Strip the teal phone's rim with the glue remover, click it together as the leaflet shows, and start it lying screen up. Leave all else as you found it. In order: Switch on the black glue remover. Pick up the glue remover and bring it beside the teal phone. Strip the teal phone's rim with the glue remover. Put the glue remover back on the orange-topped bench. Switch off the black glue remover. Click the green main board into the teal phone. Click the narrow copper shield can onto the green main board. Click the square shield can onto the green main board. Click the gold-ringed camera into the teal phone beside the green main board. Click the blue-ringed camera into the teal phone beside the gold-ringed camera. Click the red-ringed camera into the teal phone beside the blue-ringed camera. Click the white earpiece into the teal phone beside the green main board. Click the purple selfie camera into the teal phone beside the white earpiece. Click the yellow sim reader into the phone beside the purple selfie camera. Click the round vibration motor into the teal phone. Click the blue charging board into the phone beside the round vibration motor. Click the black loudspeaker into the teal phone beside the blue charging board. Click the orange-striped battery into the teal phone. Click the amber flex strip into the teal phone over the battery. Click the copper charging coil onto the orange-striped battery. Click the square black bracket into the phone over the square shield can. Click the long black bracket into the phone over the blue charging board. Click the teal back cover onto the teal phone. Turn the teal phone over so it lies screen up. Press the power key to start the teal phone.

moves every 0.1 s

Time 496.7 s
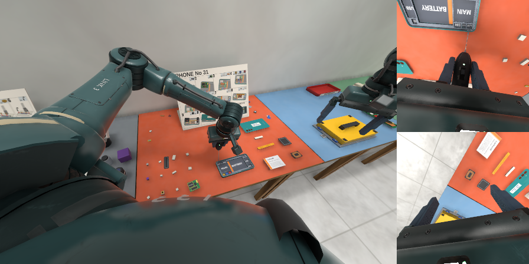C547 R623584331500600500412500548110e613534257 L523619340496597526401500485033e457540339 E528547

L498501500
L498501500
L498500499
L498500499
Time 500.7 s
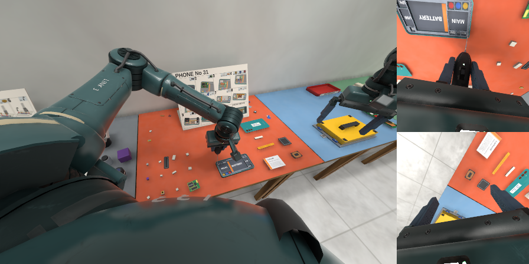C547 R623584331500600500412500548110e613534257 L521619334496597526401500485033e456540339 E528547

hold
hold
hold
hold
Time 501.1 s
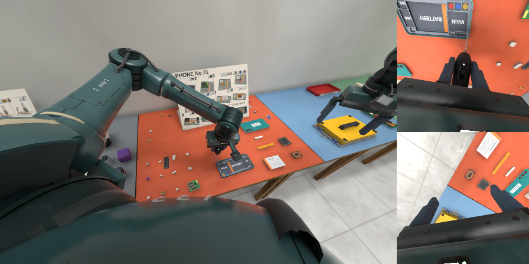C547 R623584331500600500412500548110e613534257 L521619334496597526401500485033e456540339 E528547

hold
hold
hold
L500501499
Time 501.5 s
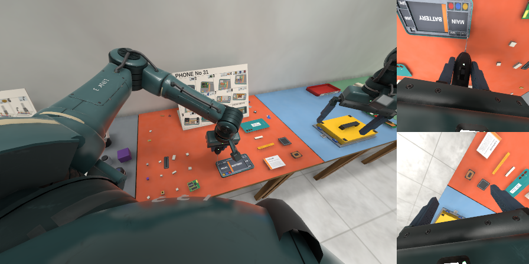C547 R623584331500600500412500548110e613534257 L521619334496597526401500485033e456540339 E528547

hold
L500500498
hold
L500501498
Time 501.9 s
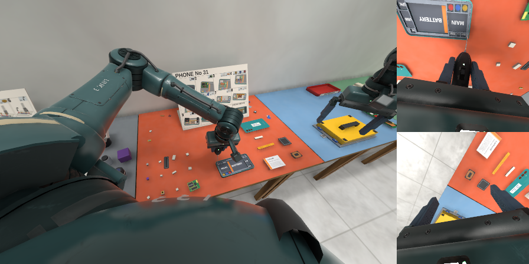C547 R623584331500600500412500548110e613534257 L521619334496597526401500485033e456540339 E528547

L501501498
hold
L500500498
L500500498e502496500
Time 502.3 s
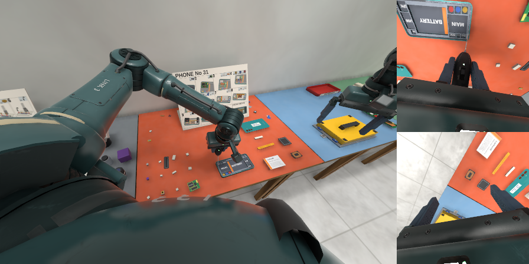C547 R623584331500600500412500548110e613534257 L522619333496597526401500485033e457540339 E528547

L501500498
L501501498
hold
L500500499
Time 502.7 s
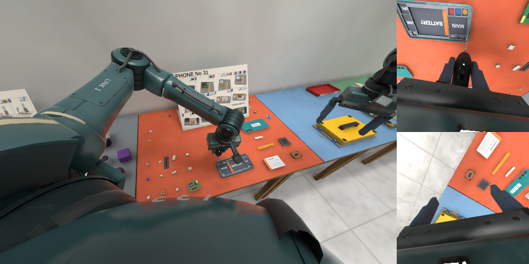C547 R623584331500600500412500548110e613535257 L522620332496597526401500485033e458540339 E528547

L500500498
hold
L501501498
hold
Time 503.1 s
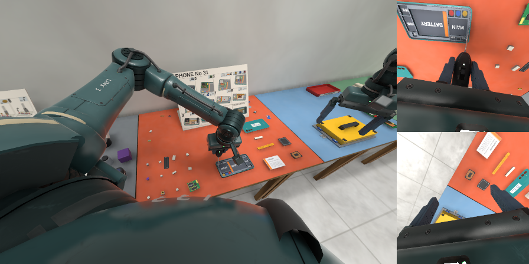C547 R623584331500600500412500548110e613535257 L522620331496597526401500485033e458540339 E528547

L500500498
L500500498
hold
L501501499
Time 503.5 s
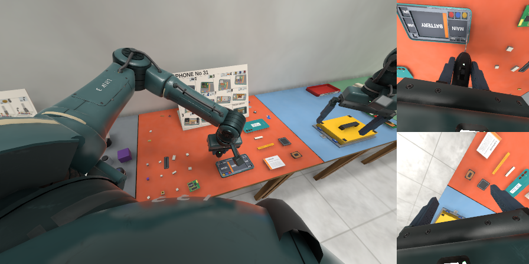C547 R623584331500600500412500548110e613535257 L522620331496597526401500485033e459540339 E528547

L501501498
hold
L500500498
L500500498
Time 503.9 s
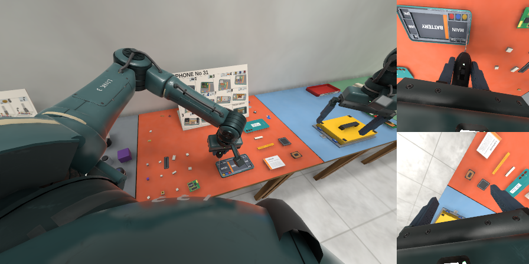C547 R623584331500600500412500548110e613535257 L523620330496597526401500485033e459540339 E528547

L500500498
L501500498
hold
L501501498
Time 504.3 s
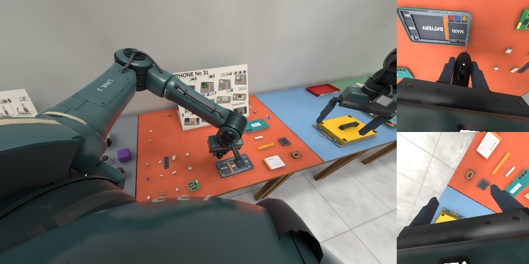C547 R623584331500600500412500548110e613535257 L523620329496597526401500485033e460540339 E528547

hold
L500500498
L500500498
L501500498
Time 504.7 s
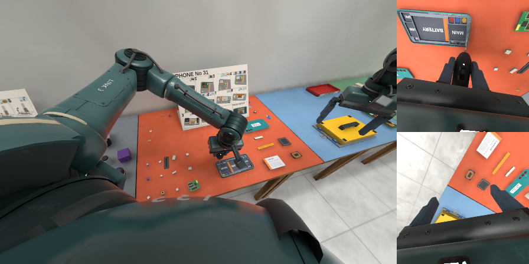C547 R623584331500600500412500548110e613535257 L523620328496597526401500485033e460540339 E528547

hold
L501500499
L500500498
L500500498
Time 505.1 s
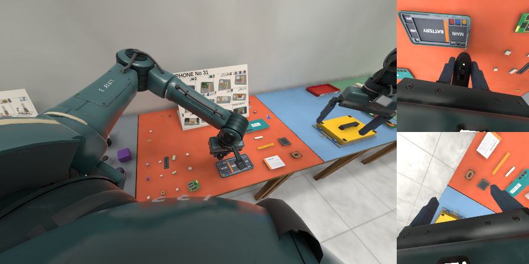C547 R623584331500600500412500548110e613534257 L523620327496597526401500485033e461540339 E528547

L501500498
hold
L500501499
L500500498
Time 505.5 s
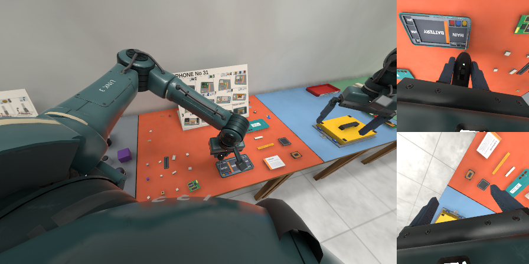C547 R623584331500600500412500548110e613535257 L524620327496597526401500485033e461541339 E528547

L500500498
L501500498
L501500498
hold
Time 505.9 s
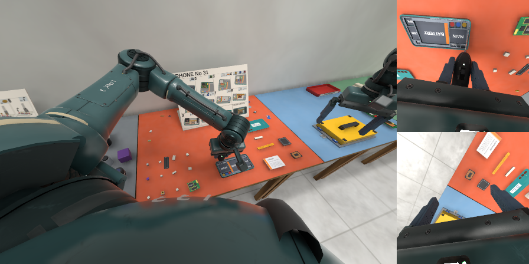C547 R623584331500600500412500548110e613535257 L524620326496597526401500485033e462541339 E528547

L500500498
hold
hold
hold
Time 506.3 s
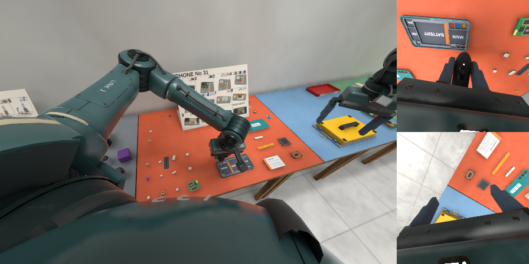C547 R623584331500600500412500548110e613535257 L524620326496597526401500485033e462541339 E528547

hold
hold
hold
L501501499
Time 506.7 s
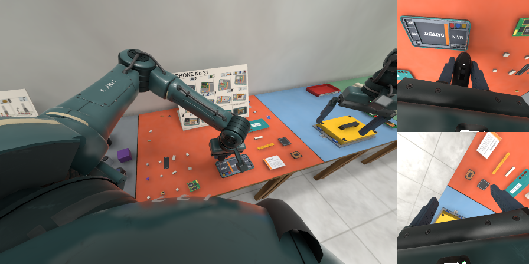C547 R623584331500600500412500548110e613535257 L524620326496597526401500485033e462541339 E528547

L501501498
L500501497
hold
L500501498
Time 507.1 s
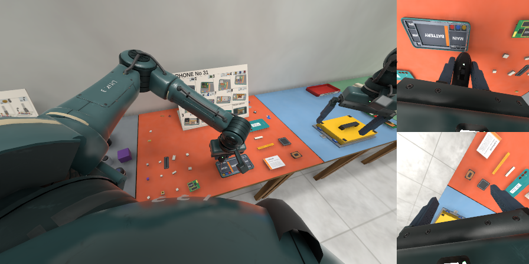C547 R623584331500600500412500548110e613535257 L524620325497597526401500485033e462541339 E528547

L501501498
hold
L500500498
L500500498
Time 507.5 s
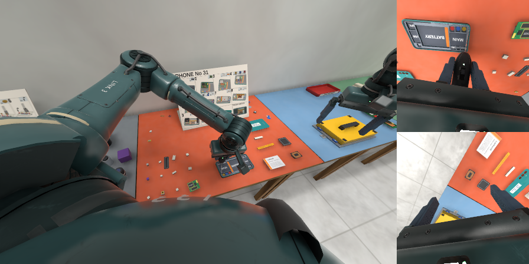C547 R623584331500600500412500548110e613535257 L525620324496597526401500485033e463541338 E528547

L500501498
L501501499
L500500498
L500501498
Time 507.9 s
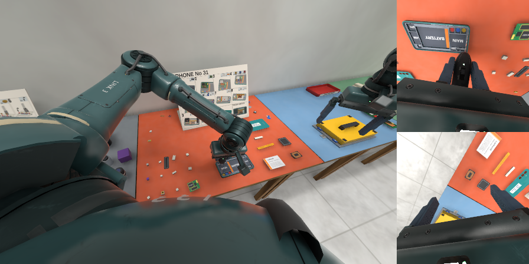C547 R623584331500600500412500548110e613535257 L525620323496597526401500485033e463541338 E528547

hold
L501501499
hold
L501500499
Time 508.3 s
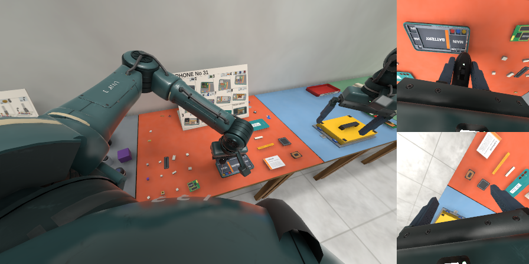C547 R623584331500600500412500548110e613535257 L525620323496597526401500485033e464541338 E528547

L501500499
hold
L501501500
L502501500
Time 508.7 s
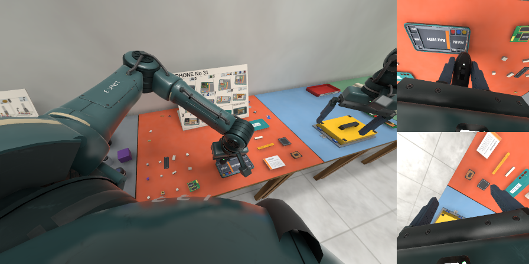C547 R623584331500600500412500548110e613535257 L526620322496597526401500485033e464541338 E528547

hold
L501501499
L501500499
L501500500
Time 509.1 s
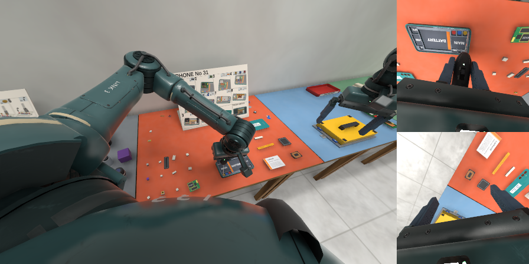C547 R623584331500600500412500548110e613535257 L526620322496597526401500485033e465542338 E528547

L502500500
hold
L501501500
L501501501
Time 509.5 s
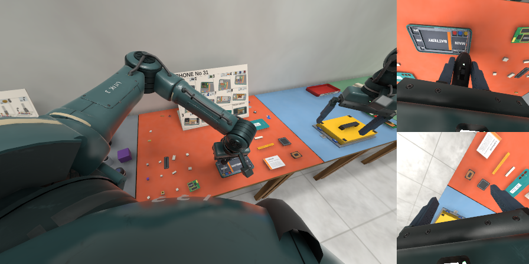C547 R623584331500600500412500548110e613535257 L527620322496597526401500485033e466542338 E528547

L502501501
hold
L502501501
hold
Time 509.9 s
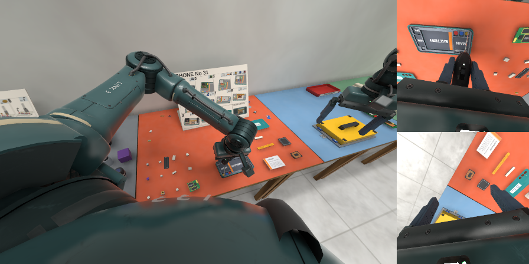C547 R623584331500600500412500548110e613535257 L528620322496597526401500485033e466542338 E528547

L502500501
hold
L502501501
L502501501
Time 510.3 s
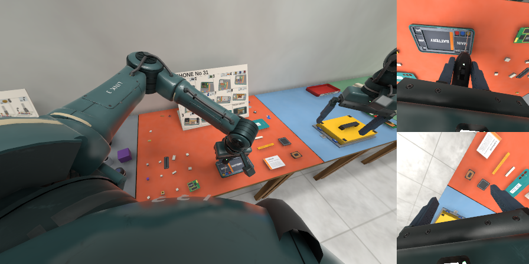C547 R623584331500600500412500548110e613535257 L528620323496597526401500485033e467542338 E528547

L502501501
L502501501500500500500
hold
L502500501
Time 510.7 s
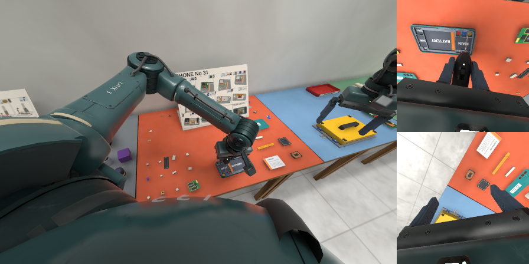C547 R623584331500600500412500548110e613535257 L529620323496597525401500485033e467542338 E528547

hold
L502500501
hold
L502501501
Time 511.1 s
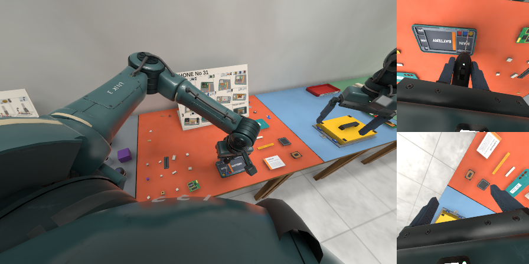C547 R623584331500600500412500548110e613535257 L530620323496597525401500485033e468542338 E528547

hold
L502501500
L502500500e503498500
Le503497499
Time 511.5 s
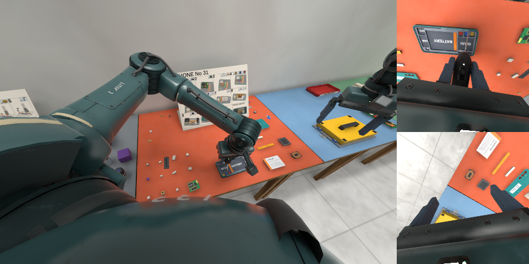C547 R623584331500600500412500548110e613535257 L531620323496597525401500485033e468542338 E528547

hold
hold
hold
hold
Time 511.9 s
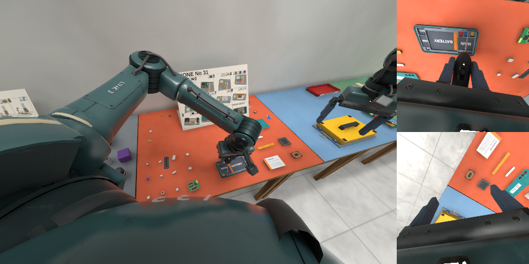C547 R623584331500600500412500548110e613534257 L531620323496597525401500485033e469541338 E528547

hold
hold
hold
L500501501
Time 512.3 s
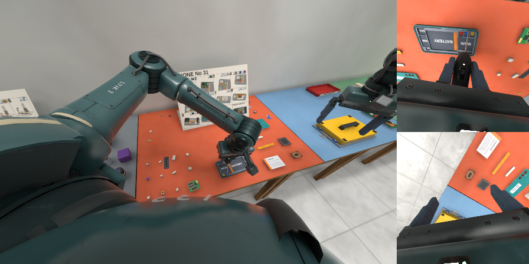C547 R623584331500600500412500548110e613534257 L531620323496597525401500485033e469541338 E528547

hold
L501501501
hold
L501501501
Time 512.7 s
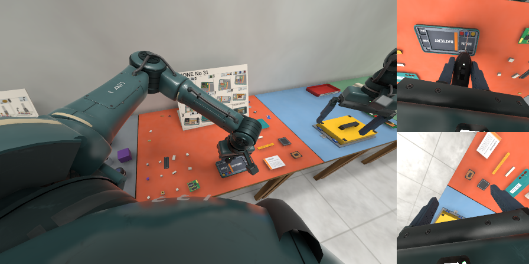C547 R623584331500600500412500548110e613534257 L531620324497597525401500485033e469541338 E528547

L502500501
hold
L502501501
L502501501
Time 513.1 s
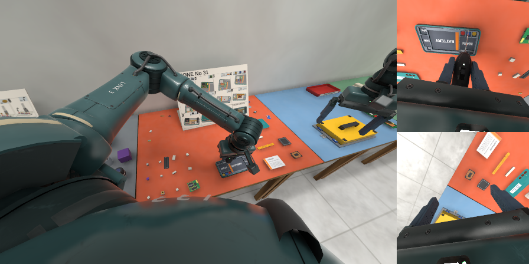C547 R623584331500600500412500548110e613534257 L532620324496597525401500485033e469541337 E528547

L502501500
L502501500
hold
L501501501
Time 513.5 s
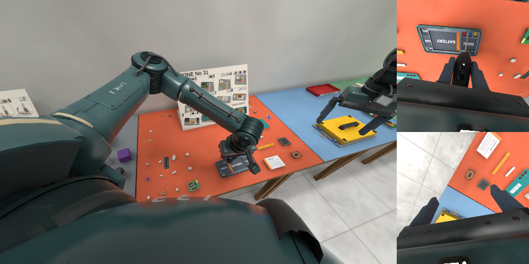C547 R623584331500600500412500548110e613534257 L532620324496597525401500485033e470542337 E528547

L502500501
L502501501
L502501501
L502501501
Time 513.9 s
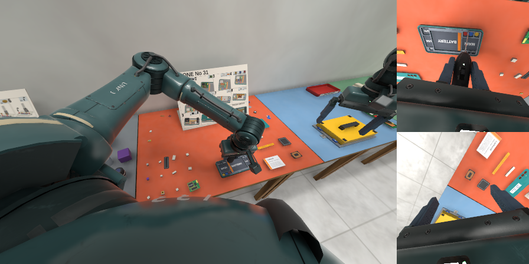C547 R623584331500600500412500548110e613534257 L533620324496597525401500485033e470542337 E528547

L502501501
hold
L501501501
L502501501
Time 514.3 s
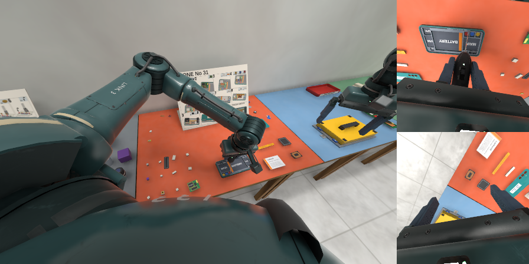C547 R623584331500600500412500548110e613534257 L534620324496597525401500485033e471542337 E528547

hold
L501501501
L501501501
L502501501
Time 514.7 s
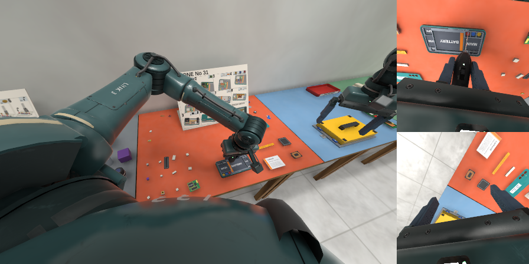C547 R623584331500600500412500548110e613534257 L535620325496597525401500485033e471542337 E528547

L502501501
L502501501
L502501501
hold
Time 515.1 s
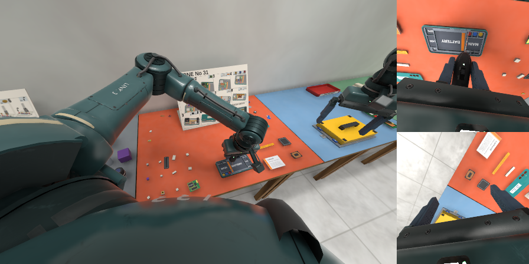C547 R623584331500600500412500548110e613534257 L536620325496597525401500485033e472542337 E528547

L501501501
L501501501
L502501501
hold
